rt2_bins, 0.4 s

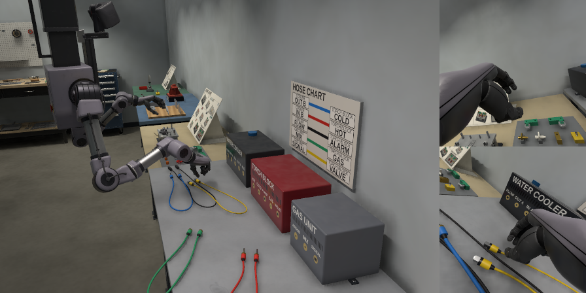R 480 -302 59, 16 20 -97, 95 23 21, 14, tips 15 32 124, 22 61 125, 5 61 125, -11 40 66, -27 38 59. L 492 260 259, 58 -35 -73, -81 -12 -58, 41, tips 15 -19 124, 23 -75 125, 5 -74 125, -13 -75 122, -34 -75 109. Base. Camera -158 -1752 726, 43 84 -32, 88 -47 -3

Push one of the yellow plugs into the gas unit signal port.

0 119 142 109 132 90 124 239 128 129 128 128 127 128 128 128 128 128 127 128 128 128 129 128 128 128 128 128 128 146 128 128 128 128 128 128 128 128 128 128 128 128 128 128 128 128 128 128
